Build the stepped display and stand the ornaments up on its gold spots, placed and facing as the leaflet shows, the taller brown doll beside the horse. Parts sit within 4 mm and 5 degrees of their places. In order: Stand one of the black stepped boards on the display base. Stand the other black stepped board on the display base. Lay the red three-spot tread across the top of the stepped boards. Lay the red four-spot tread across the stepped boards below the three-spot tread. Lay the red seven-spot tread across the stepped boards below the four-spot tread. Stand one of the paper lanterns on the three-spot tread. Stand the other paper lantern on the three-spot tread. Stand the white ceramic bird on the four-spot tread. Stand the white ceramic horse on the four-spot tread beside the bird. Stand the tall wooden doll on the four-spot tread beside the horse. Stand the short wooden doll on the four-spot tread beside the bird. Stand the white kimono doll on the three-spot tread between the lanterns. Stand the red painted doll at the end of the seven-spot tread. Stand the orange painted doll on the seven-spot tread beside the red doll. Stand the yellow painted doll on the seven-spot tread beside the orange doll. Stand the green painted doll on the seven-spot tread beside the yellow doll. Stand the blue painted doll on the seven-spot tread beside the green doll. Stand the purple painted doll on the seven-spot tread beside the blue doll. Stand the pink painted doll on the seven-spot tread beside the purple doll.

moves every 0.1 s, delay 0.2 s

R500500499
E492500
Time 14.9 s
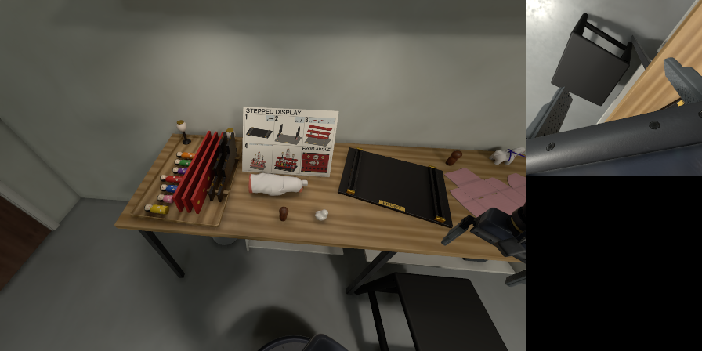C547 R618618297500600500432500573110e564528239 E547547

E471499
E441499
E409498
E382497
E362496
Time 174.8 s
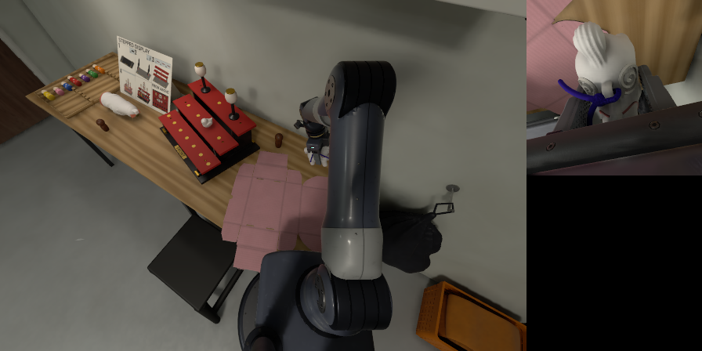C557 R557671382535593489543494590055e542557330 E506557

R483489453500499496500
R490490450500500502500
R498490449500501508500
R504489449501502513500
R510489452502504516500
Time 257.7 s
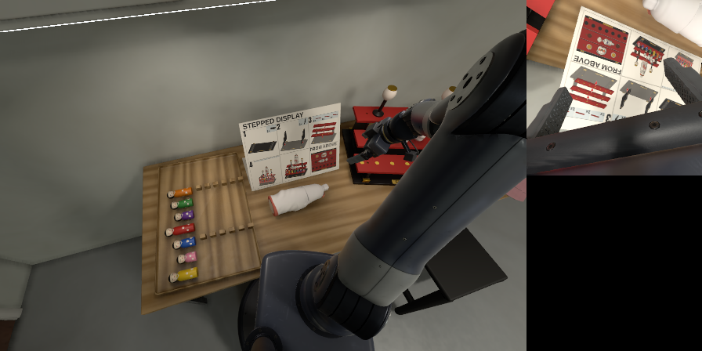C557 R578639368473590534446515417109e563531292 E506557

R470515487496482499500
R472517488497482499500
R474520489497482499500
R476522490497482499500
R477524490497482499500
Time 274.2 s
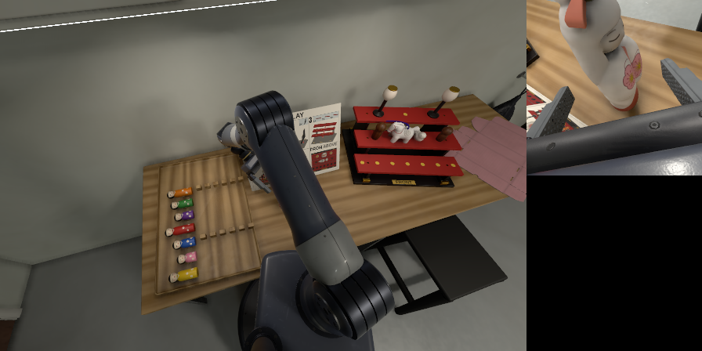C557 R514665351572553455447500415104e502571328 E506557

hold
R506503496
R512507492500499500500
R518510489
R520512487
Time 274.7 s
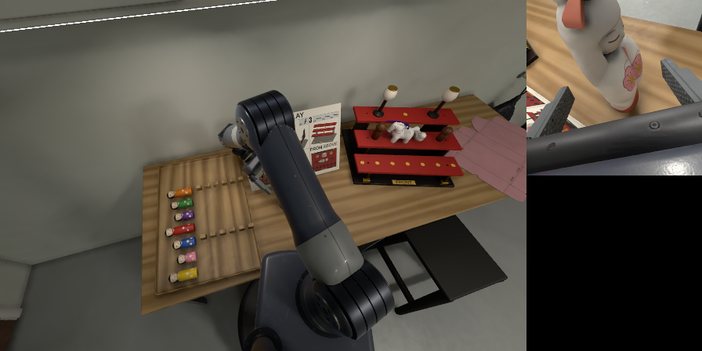C557 R515666351572553455447500415104e502571329 E506557

R519513488
R517511489
R513509491
R510506493
hold
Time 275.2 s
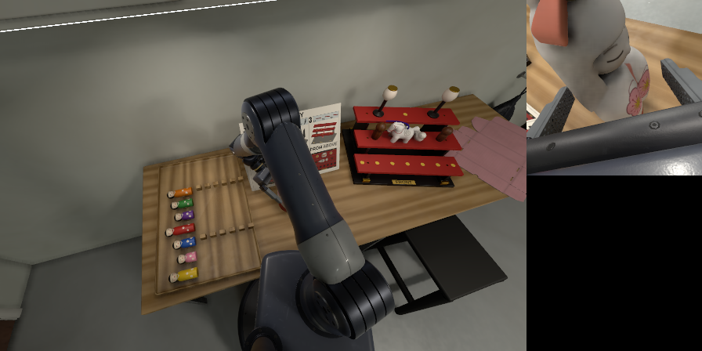C557 R525673344572553456447500415104e505571330 E506557

hold
hold
R501500499500499500460
R501500499500500500460
R501499499500500500460
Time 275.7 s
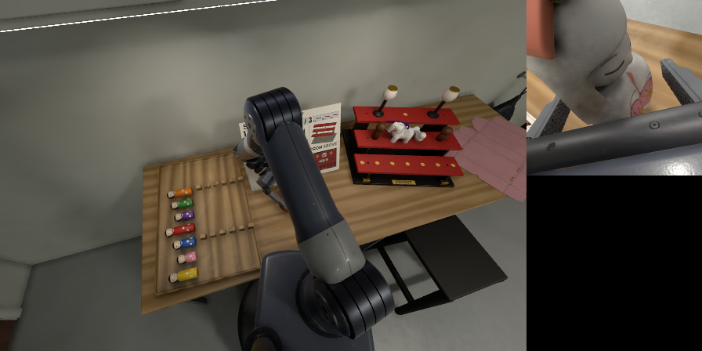C557 R527674343572553456448500415103e506571330 E506557

R501499499500500500460
R501499499500500500490
R501500500501500500490
R501500500501500500490
hold
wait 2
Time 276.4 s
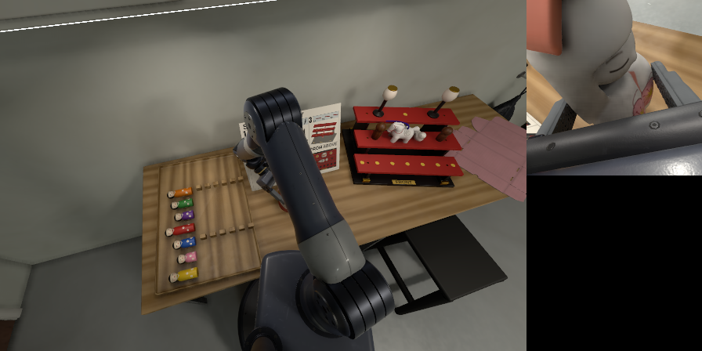C557 R527674343572553455448500415083e505571330 E506557

hold
R501492499501500500500
R501483499500500500500
R502475499
R504470501
R509465505499499501500
R515461510499497501500
R522460514499496501500
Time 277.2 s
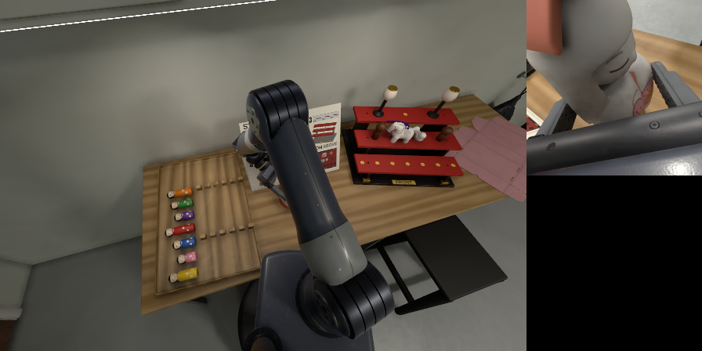C557 R527665344572553456448499415083e508564327 E506557

R529460518499495501500
R534463520498495501500
R537465521498495501500
R540468522498495500500
R540471522499495500500
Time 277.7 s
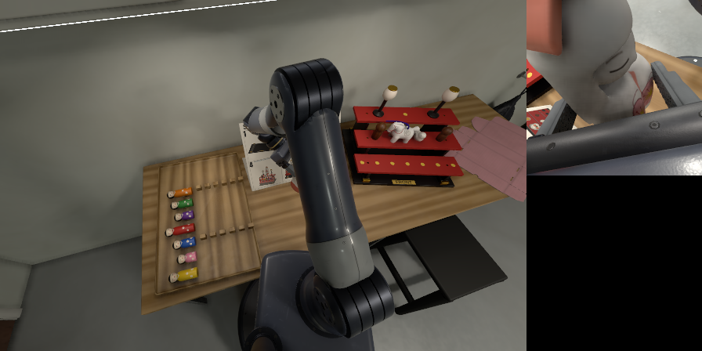C557 R542643354574554460455495411083e521550321 E506557

R541472522499494500500
R543473523499494500500
R543476524499495500500
R543478526499494501500
R543480526499493502500
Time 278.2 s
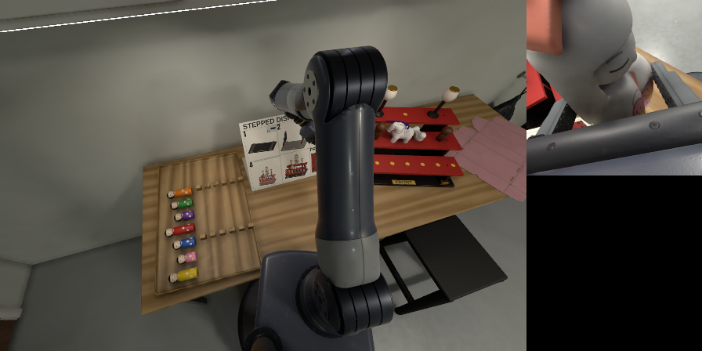C557 R565628366577554466464492407083e533546319 E506557

R543480527499493502500
R543481528499492503500
R542481529499490504500
R542481528499490503500
R542480528499489503500
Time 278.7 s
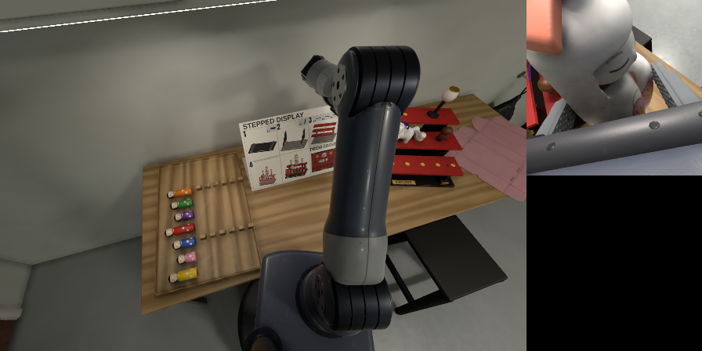C557 R586618380578557473475488404083e542546320 E506557

R543480529500488503500
R542479528501488502500
R543480528500488501500
R543481528500487500500
R543482529501486499500
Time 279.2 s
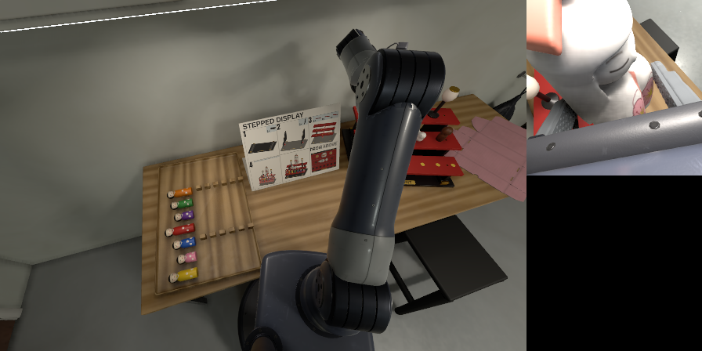C557 R609608396578561488496486401083e552549322 E506557

R543484529502486499500
R544488531502486498500
R544493532503487497500
R543501534504487497500
R541509535505487497500
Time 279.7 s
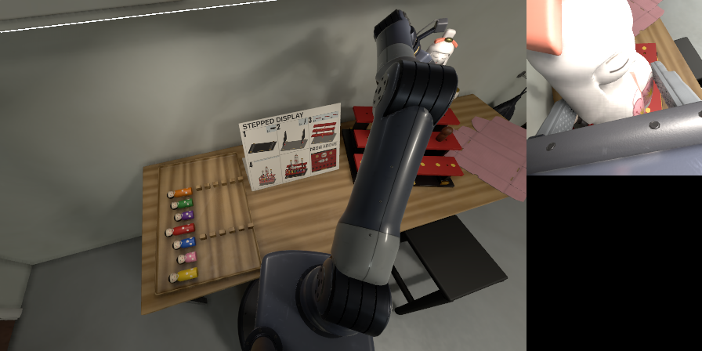C557 R633600412579560508520486403083e563556326 E506557

R536519534506488497500
R532526532507489497500
R526532528507491498500
R519534522507493499500
R510534515505495499500
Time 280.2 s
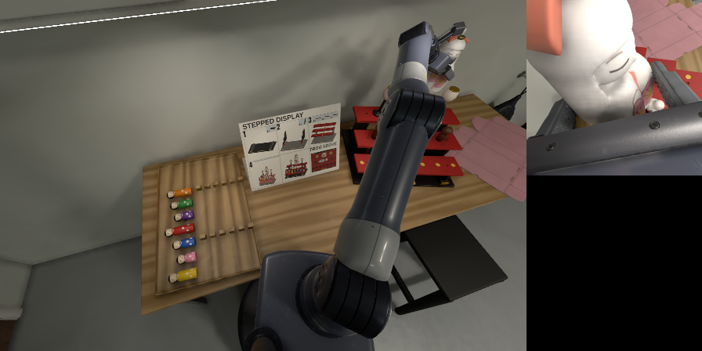C557 R656609431578554532541494409083e577580335 E506557

R504529507503497500500
R499523503
R498515500
R498507499
hold
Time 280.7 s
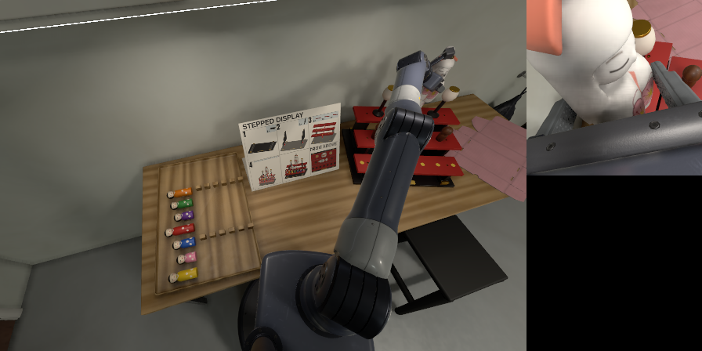C557 R661625437576552539547499412083e580588337 E506557

hold
hold
R499498499501500499500
R498498500
R497500500
R497502500
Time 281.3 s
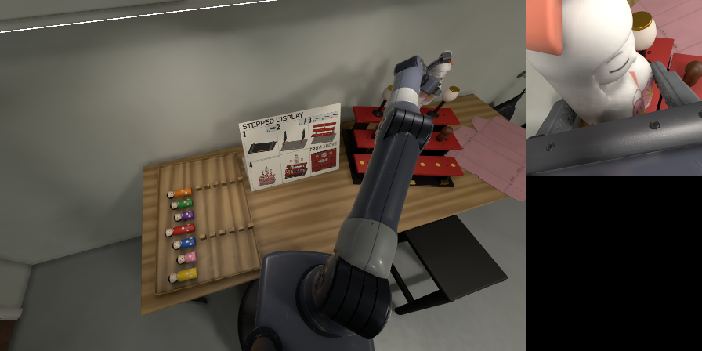C557 R660627437576551540547499412083e580588337 E506557

R498504500501500499500
R499504500
R499505499
R499503499
hold
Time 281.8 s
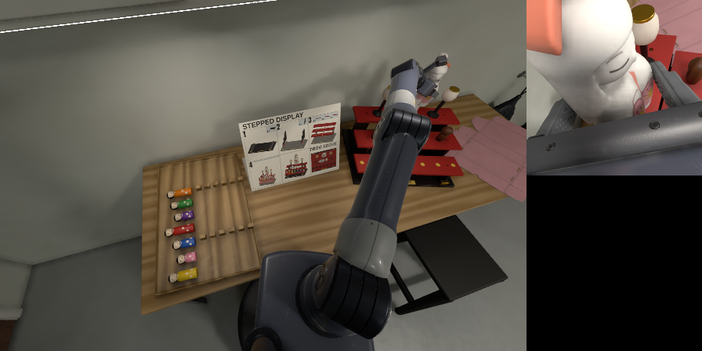C557 R660630437576551540547499412083e580589337 E506557

hold
R499500499500500500521
R500499499
hold
hold
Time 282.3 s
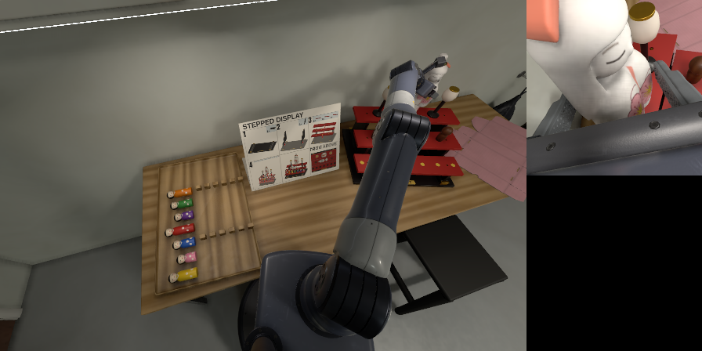C557 R660630438576550540547499412098e580590337 E506557

hold
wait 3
R499499498
hold
hold
hold
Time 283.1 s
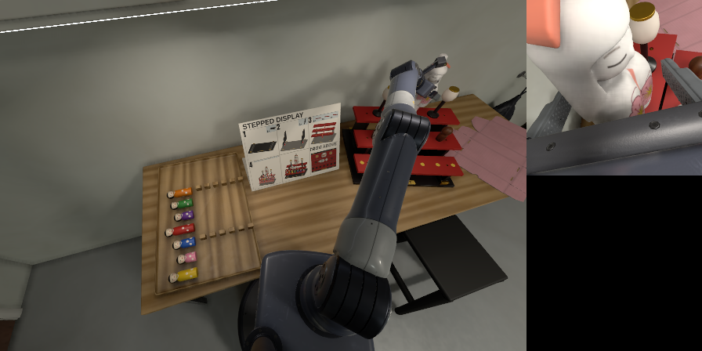C557 R660630437576550540547499412104e580589337 E506557

R500500499500500502500
R501500500500501503500
R502500501
R501501500500500501500
R500500499500500501500
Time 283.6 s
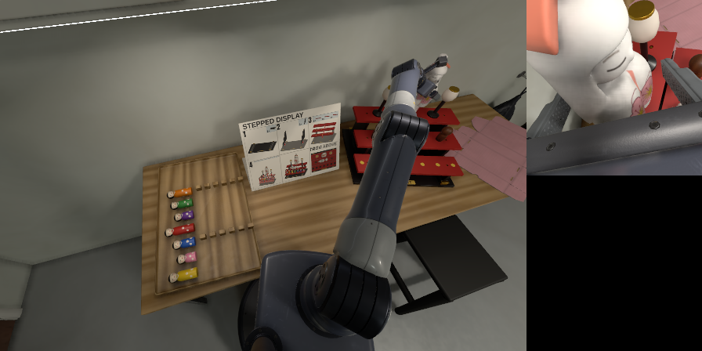C557 R660630438575553539546500411104e580591338 E506557

hold
hold
R499498499501500500460
R500498499501500500460
R500499499500500500460
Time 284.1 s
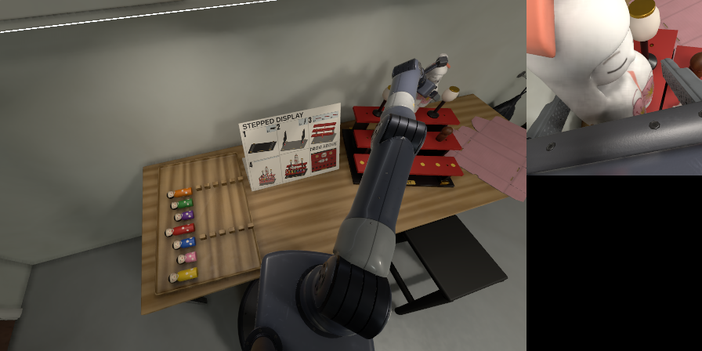C557 R660631438575553539546501411104e581594338 E506557

R500500499500500500460
R499499499500500500460
R499499499500500500490
R499499500501500500490
R499499499501500500490
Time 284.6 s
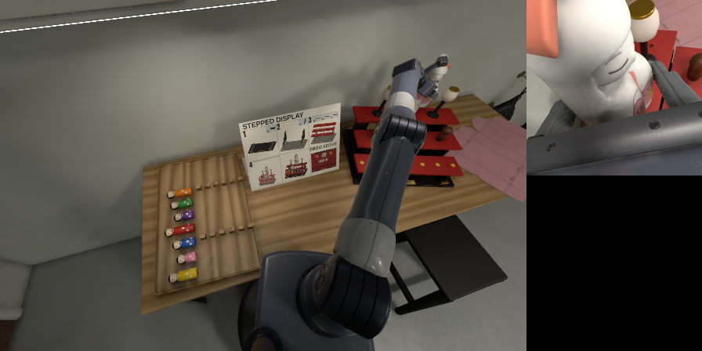C557 R660630438575553539546500411084e581594338 E506557

hold
hold
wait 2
R499494499
R499489499500500500500
R499486498
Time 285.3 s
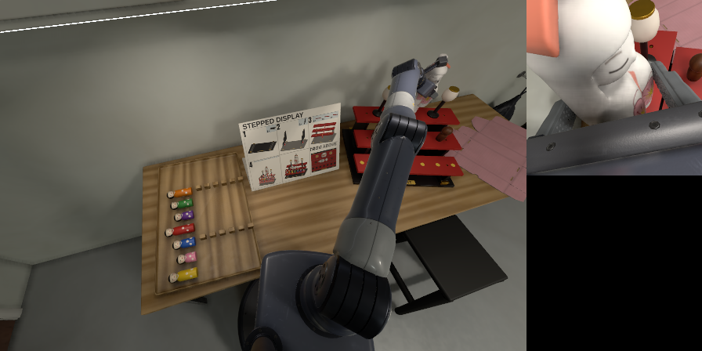C557 R660630438575553539546500411084e581593338 E506557

R499489498
R498493497
R498497497500499500500
hold
hold
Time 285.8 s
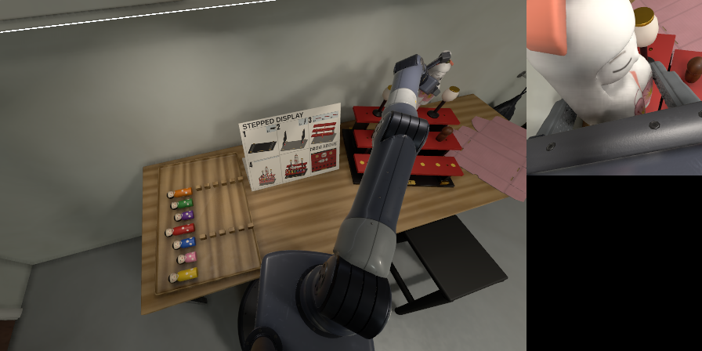C557 R660627437575553539546500411083e580589337 E506557

hold
R499498498501500499500
R500500499501500498500
R500502499
R499504499500500499500
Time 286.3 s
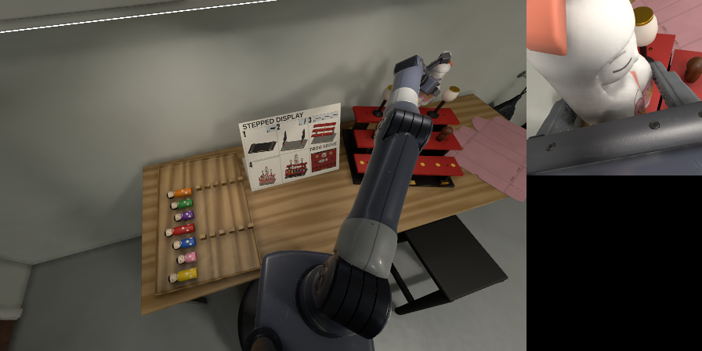C557 R660627437575553540547500412083e580588337 E506557

R499504499
R499504499
hold
R499500498
hold
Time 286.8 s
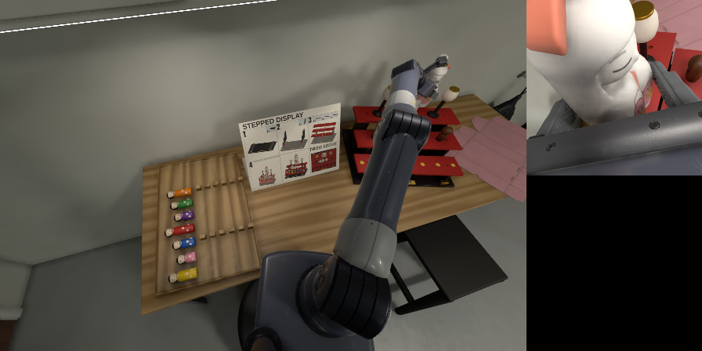C557 R660630437576552540547499412083e580589337 E506557

hold
R500500499500500500521
R500499499
hold
hold
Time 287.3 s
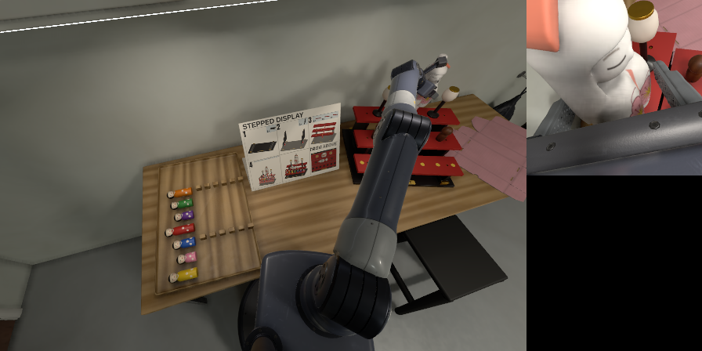C557 R660630437576552540547500412096e580589337 E506557

hold
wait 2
R500500500500499501500
R500500501500497501500
R500500501500497501500
R500500500500497501500
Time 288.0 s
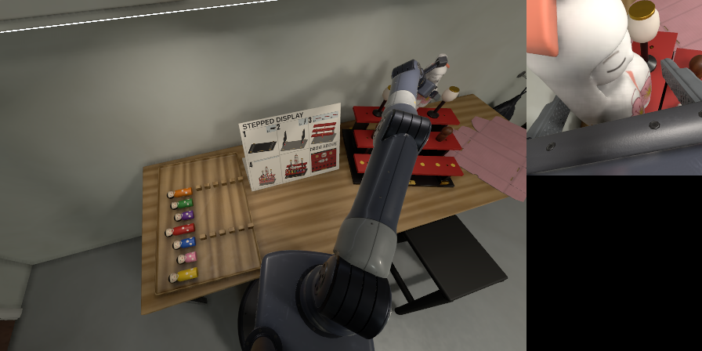C557 R660630437575552541548500412104e580590337 E506557

hold
hold
R499499499
R499499499501500500460
R499499499501500500460
R500499499500500500460
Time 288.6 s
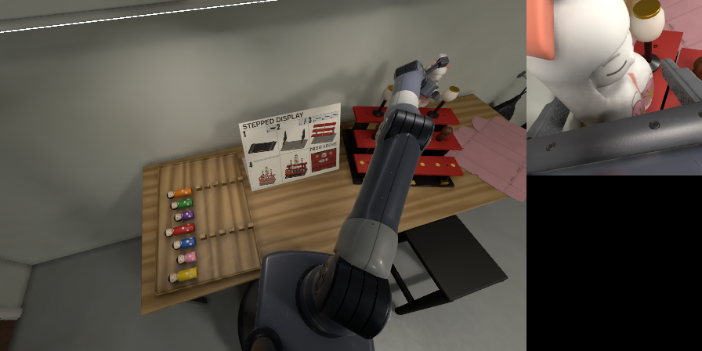C557 R660630438573553543551500414104e581589337 E506557

R500499499500500500460
R500499499500500500460
R499499499500500501490
R499500500500500501490
R499500500501500500490
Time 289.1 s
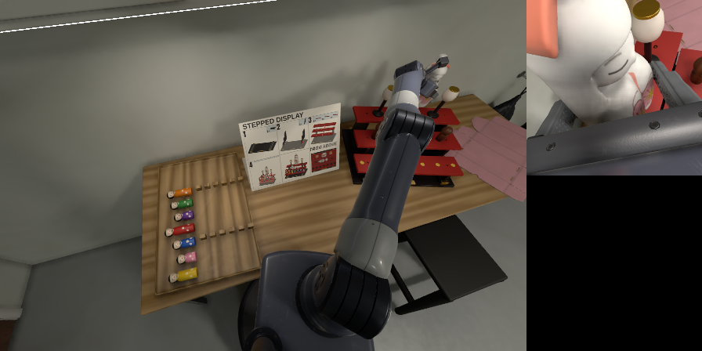C557 R660630438573553543551500414084e581589337 E506557

hold
hold
hold
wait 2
R500494499
R500489499500500500500
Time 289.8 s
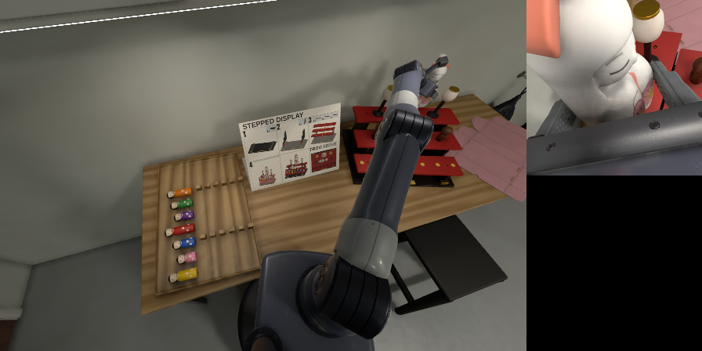C557 R660630438573553543551499414084e581589337 E506557

R500486498500501499500
R500488497
R499492497501502499500
R499496497501504499500
R499499498
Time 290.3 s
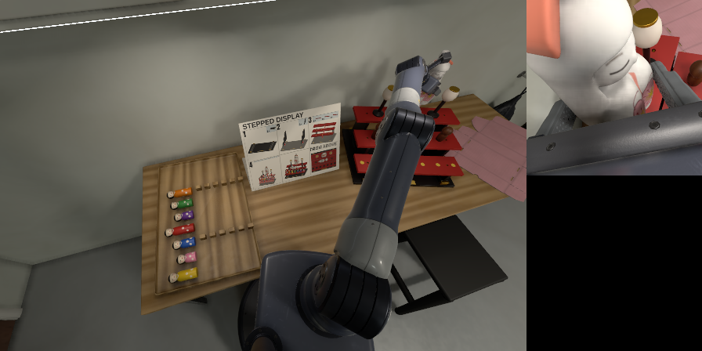C557 R660627437574552542549499413084e581588336 E506557

hold
hold
hold
R499499499
R499500499
R499503499
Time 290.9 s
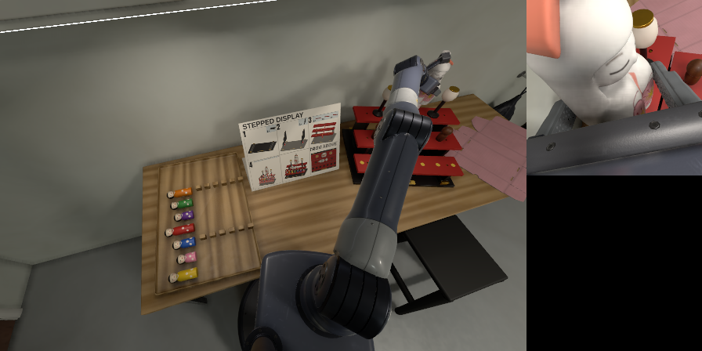C557 R660627437575552540547499412084e580589337 E506557

R499504499
R499505499
R499504499
R499502498
hold
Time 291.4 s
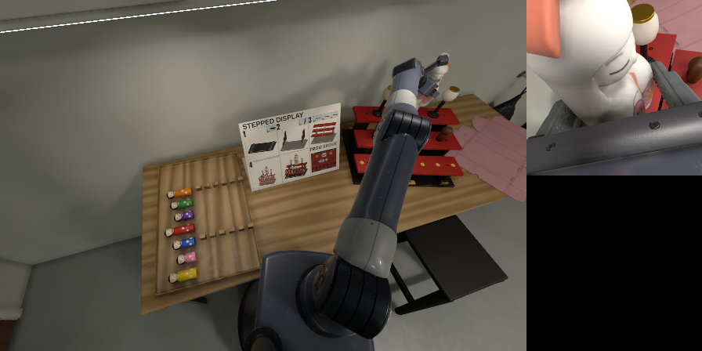C557 R660629437575552540547499412084e580590337 E506557

hold
hold
R500499499500500500521
hold
hold
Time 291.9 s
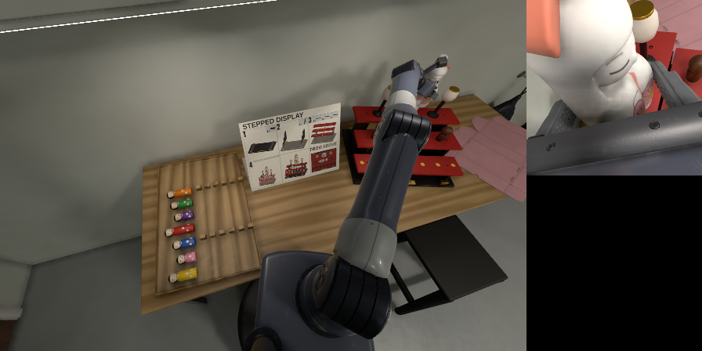C557 R660630437575552540547500412084e580590337 E506557

R499500499
hold
hold
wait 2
R496497497
R492494494
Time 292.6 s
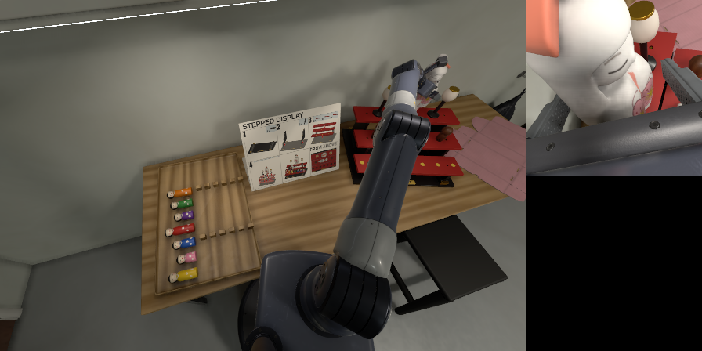C557 R660630437575552540547500412105e580590337 E506557

R485488491
R479484488
R471479484500500501500
R463476480501502502460
R457477477503506504460
